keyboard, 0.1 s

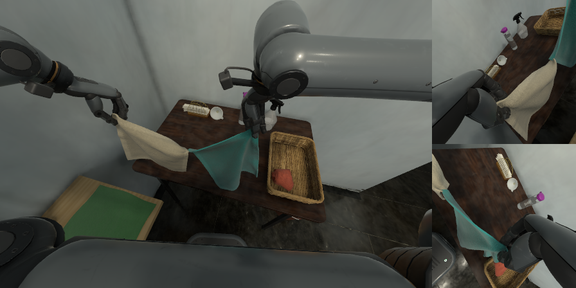R 105 297 265, 18 89 -42, -8 44 90, 0, tips 16 42 122, 24 56 124, 6 57 124, -13 53 121. L -297 299 315, -8 99 -12, -59 -15 -80, 0, tips 16 -42 121, 25 -58 124, 6 -59 123, -13 -55 121. Base. Head 3 53. Camera 1356, 0 80 61, 100 0 0

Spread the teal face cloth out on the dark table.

L> x1
